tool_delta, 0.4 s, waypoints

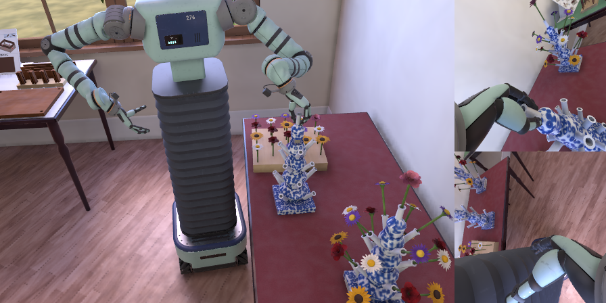R -387 781 1285, 86 22 45, 7 84 -54, 81, tips 13 -10 103, 18 89 104, 3 90 105. L 208 692 1072, -1 100 0, -90 -1 44, 9, tips 13 -27 104, 20 -50 105, 5 -48 105. Base. Camera 1781, -4 60 80, 100 6 0

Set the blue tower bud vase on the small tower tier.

R500500500t500500500 L500500511500500500491t500493498i499502500m500505498 B500500500
